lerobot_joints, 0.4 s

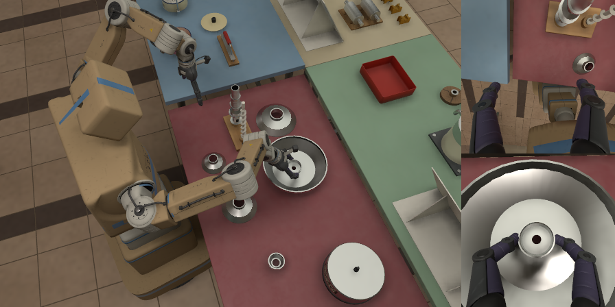R joints 107 16 -125 77 -55 -15 -102, 610 -247 804, 56 -15 -82, -27 -96 0, 54, tips 0 -38 146, 0 32 146. L joints 139 14 -109 95 -80 43 -102, 380 154 999, 0 0 -100, 0 -100 0, 126, tips 0 75 146, 0 -74 147. Torso joints 380. Base. Camera 98 -764 2153, 21 45 -87, 88 -47 -3
{"right_j1.pos": 106.8, "right_j2.pos": 15.5, "right_j3.pos": -124.6, "right_j4.pos": 76.5, "right_j5.pos": -54.8, "right_j6.pos": -15.3, "right_j7.pos": -102.0, "right_grip.pos": 42, "right_thumb_x.pos": 0.0, "right_thumb_y.pos": -37.8, "right_thumb_z.pos": 145.7, "right_index_x.pos": 0.0, "right_index_y.pos": 32.4, "right_index_z.pos": 146.5, "left_j1.pos": 139.4, "left_j2.pos": 14.0, "left_j3.pos": -108.9, "left_j4.pos": 95.2, "left_j5.pos": -80.0, "left_j6.pos": 43.2, "left_j7.pos": -102.5, "left_grip.pos": 100, "left_thumb_x.pos": 0.0, "left_thumb_y.pos": 74.6, "left_thumb_z.pos": 146.0, "left_index_x.pos": 0.0, "left_index_y.pos": -74.1, "left_index_z.pos": 146.5, "t1.pos": 380.2, "forward.pos": 0.0, "left.pos": 0.0, "turn_left.pos": 0.0}

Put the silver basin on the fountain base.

{"right_j1.pos": 109.8, "right_j2.pos": 21.3, "right_j3.pos": -125.0, "right_j4.pos": 78.6, "right_j5.pos": -55.5, "right_j6.pos": -14.1, "right_j7.pos": -103.8, "right_grip.pos": 31, "right_thumb_x.pos": 0.0, "right_thumb_y.pos": -12.4, "right_thumb_z.pos": 139.7, "right_index_x.pos": 0.0, "right_index_y.pos": -4.7, "right_index_z.pos": 133.2, "left_j1.pos": 139.4, "left_j2.pos": 14.0, "left_j3.pos": -108.9, "left_j4.pos": 95.3, "left_j5.pos": -80.0, "left_j6.pos": 43.2, "left_j7.pos": -102.4, "left_grip.pos": 100, "left_thumb_x.pos": 0.0, "left_thumb_y.pos": 74.6, "left_thumb_z.pos": 146.0, "left_index_x.pos": 0.0, "left_index_y.pos": -74.1, "left_index_z.pos": 146.5, "t1.pos": 380.4, "forward.pos": 0.0, "left.pos": 0.1, "turn_left.pos": 0.0}
